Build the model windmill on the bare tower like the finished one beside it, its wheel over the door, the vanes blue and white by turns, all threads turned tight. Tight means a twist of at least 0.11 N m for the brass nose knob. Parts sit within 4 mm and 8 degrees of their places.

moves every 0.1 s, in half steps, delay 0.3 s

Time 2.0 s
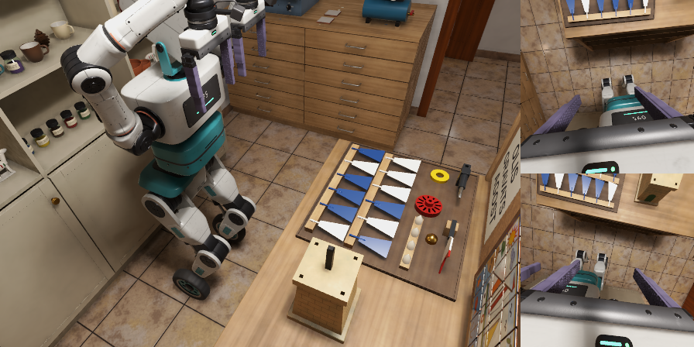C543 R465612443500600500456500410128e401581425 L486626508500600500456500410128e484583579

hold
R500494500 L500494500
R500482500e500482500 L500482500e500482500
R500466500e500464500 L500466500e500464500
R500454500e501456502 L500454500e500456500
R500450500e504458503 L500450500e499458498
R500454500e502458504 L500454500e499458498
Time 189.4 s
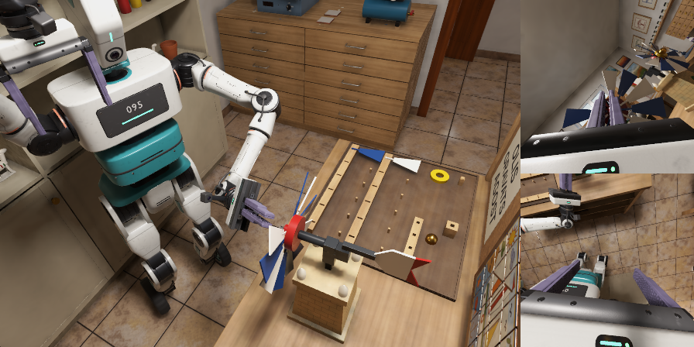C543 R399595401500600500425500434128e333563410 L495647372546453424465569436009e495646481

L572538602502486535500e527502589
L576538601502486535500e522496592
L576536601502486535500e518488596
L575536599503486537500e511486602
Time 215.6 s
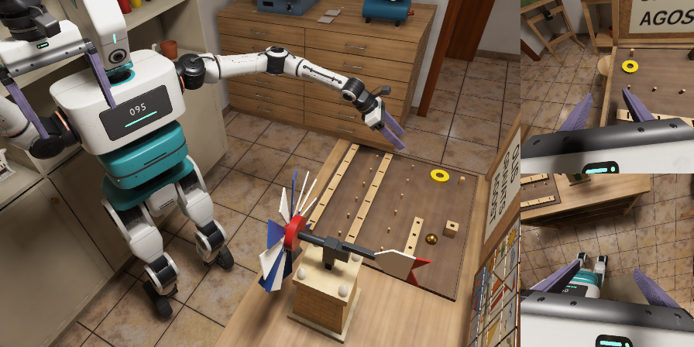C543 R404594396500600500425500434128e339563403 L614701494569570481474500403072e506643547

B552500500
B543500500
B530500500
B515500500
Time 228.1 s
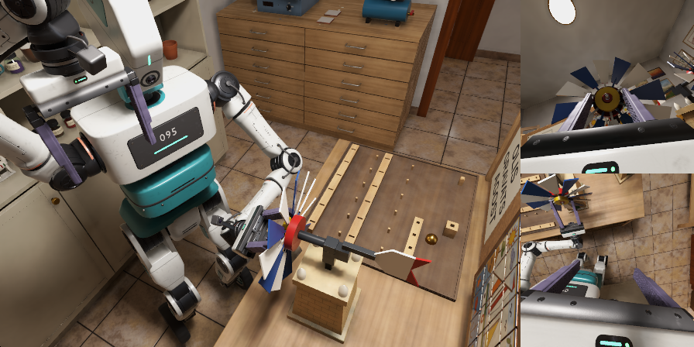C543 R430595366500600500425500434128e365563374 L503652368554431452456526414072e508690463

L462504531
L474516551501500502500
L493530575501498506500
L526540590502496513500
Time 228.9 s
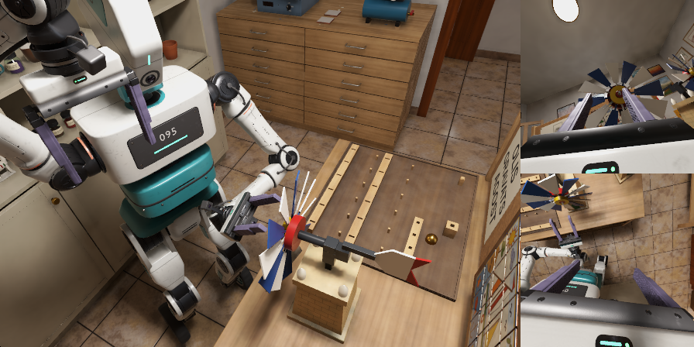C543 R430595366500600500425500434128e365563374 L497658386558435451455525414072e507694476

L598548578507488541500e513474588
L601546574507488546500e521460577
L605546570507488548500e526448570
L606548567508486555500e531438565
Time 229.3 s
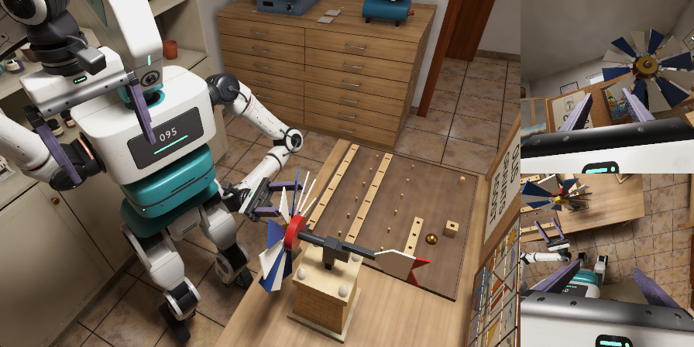C543 R430595366500600500425500434128e365563374 L515669406573452452455518413072e511691496

L605548565509484558500e538420557
L601544561509484558500e538406552
L595542555509486558500e531398552
L587542552510486560500e523394549
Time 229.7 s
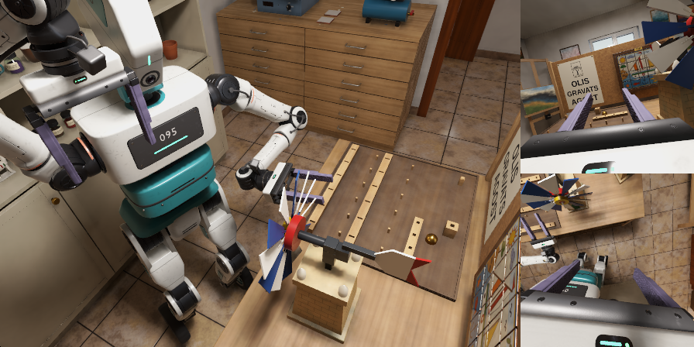C543 R430595366500600500425500434128e365563374 L538679421589485458458507409072e517680513

L579540550510486560500e513394543
L574538548510486560500e504402534
L571536547511484562500
L567534544511484562500
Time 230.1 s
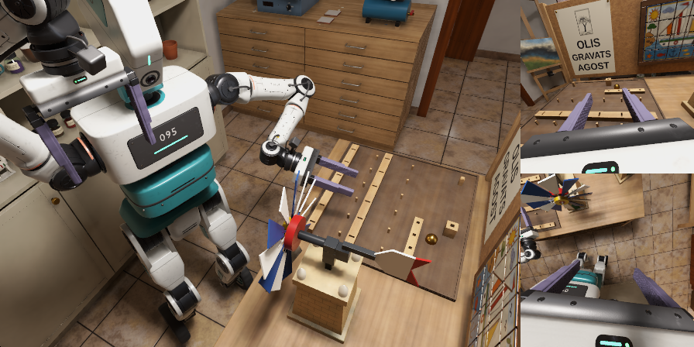C543 R430595366500600500425500434128e365563374 L560688434590528468467497406072e524657525

L566532541509486563500
L563528540509486563500
L557526536509486563500
L547522530509488558500
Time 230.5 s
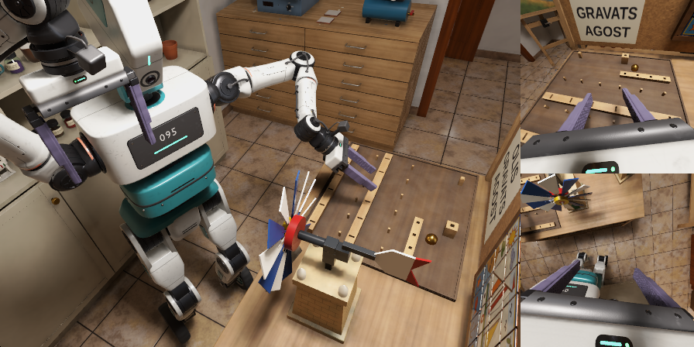C543 R430595366500600500425500434128e365563374 L576695444571568482481493402072e525641531

L540518527508488550500
L537516524507488546500
L531514522509490540500
L525510519508492534500
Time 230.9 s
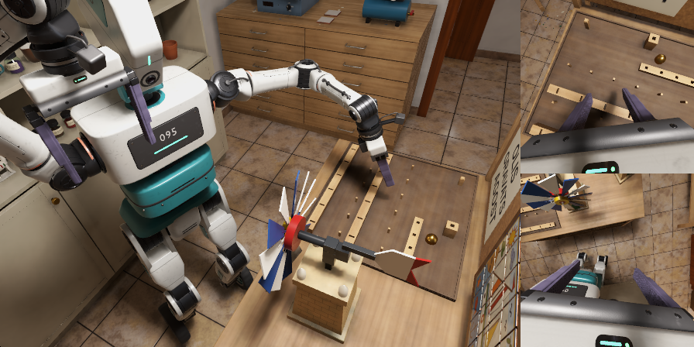C543 R430595366500600500425500434128e365563374 L589700452534594493495494400072e529647522

L515506512506494521500
hold
hold
hold
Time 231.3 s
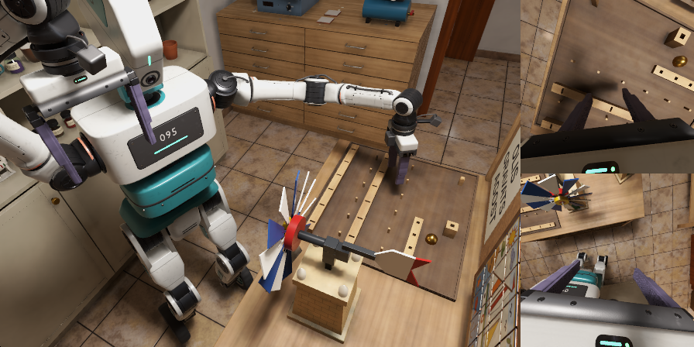C543 R430595366500600500425500434128e365563374 L596703456503600498503498400072e536650502

hold
L501502502
L502502504
hold
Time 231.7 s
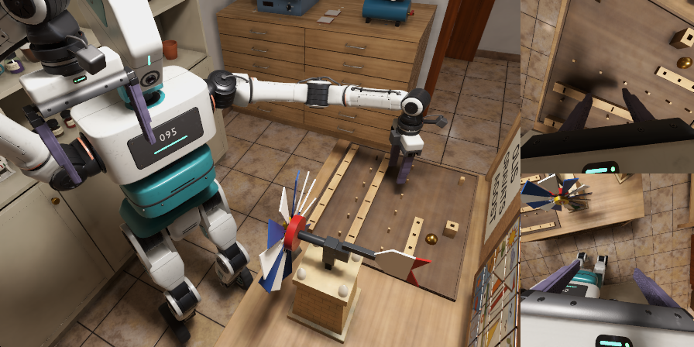C543 R430595366500600500425500434128e365563374 L597703457500600500504500400072e536649498

hold
hold
B502500498
B512500488
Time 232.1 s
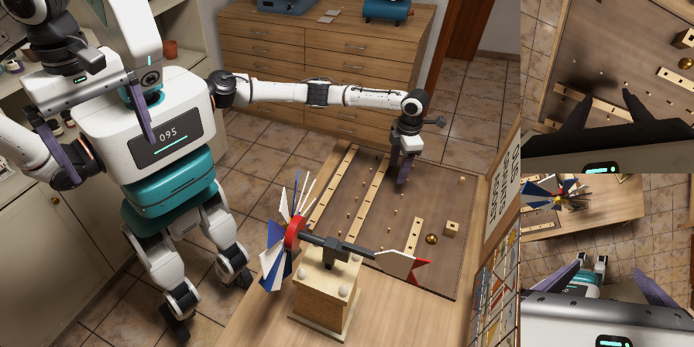C543 R430595366500600500425500434128e365563374 L597703457500600500504500400072e536650499

B527499473
L503502492 B541498459
B548498452
R500502496 B546499454
L498500501 B536499464
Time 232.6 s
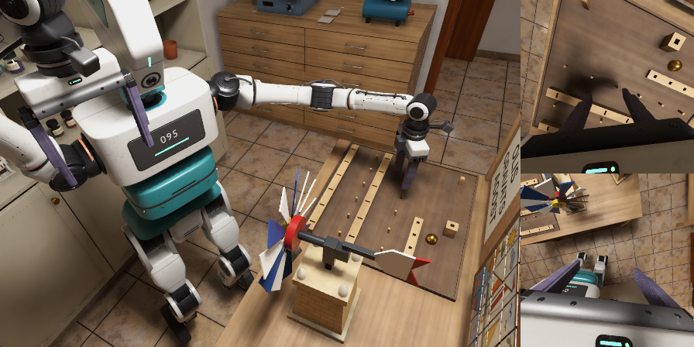C543 R430594362500600500422500437128e365563372 L600703446500600499500499400072e541650490

B521499479
L498498505
L500496509
hold
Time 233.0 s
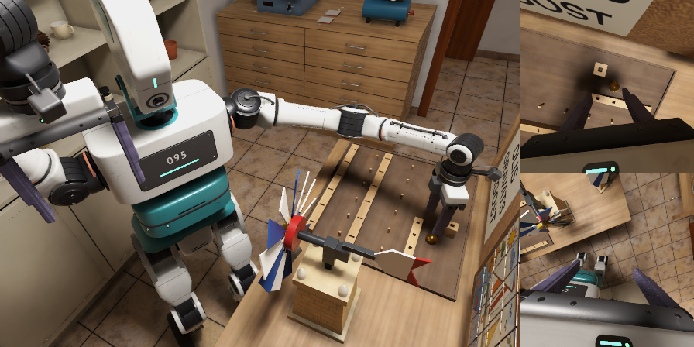C543 R429595343500600500415500448128e366563363 L609704403500600501487500401072e556650455

hold
L500502496
hold
hold
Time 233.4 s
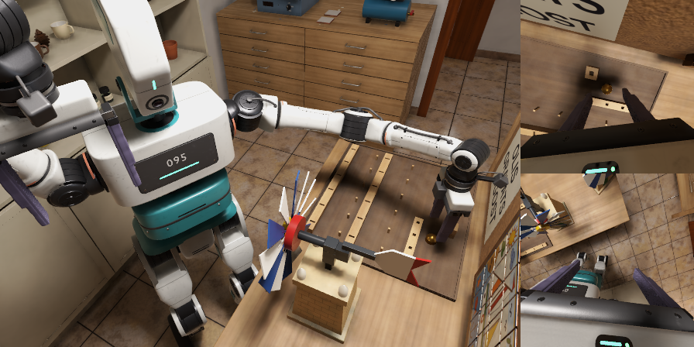C543 R429594343500600500414500449128e366563362 L610703401500600500486500401072e557649453

hold
hold
L501518502500500500474
L500536504
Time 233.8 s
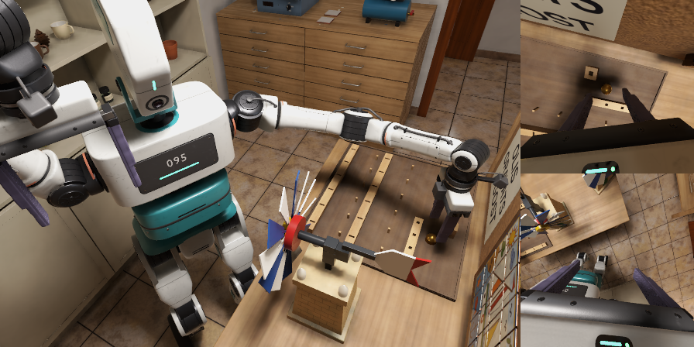C543 R429595342500600500414500449128e366563362 L609703401500600500486500401072e557650453

L500542504
L501540502
L500536500
L500530500
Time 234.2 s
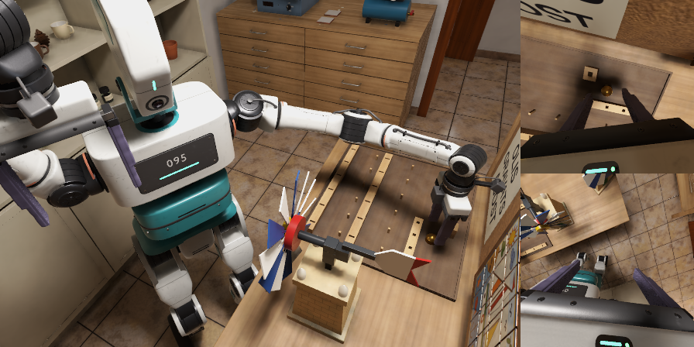C543 R429595342500600500414500449128e366563362 L610709401500600500486500401059e557651453

L500526500
L500522500
L500512500
L501504502
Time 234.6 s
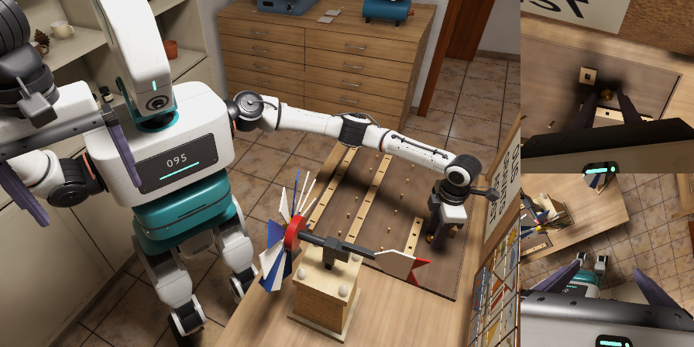C543 R429595342500600500414500449128e366563362 L610716401500600500486500401046e556654454

hold
hold
hold
hold
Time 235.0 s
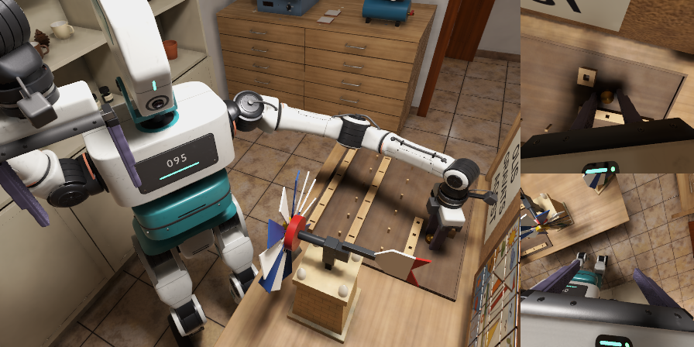C543 R429595342500600500414500449128e366563362 L610718401500600500486500401046e556655454

L499498498
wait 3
L500500500500500500460
L500500500500500500460
L500500500500500500460
hold
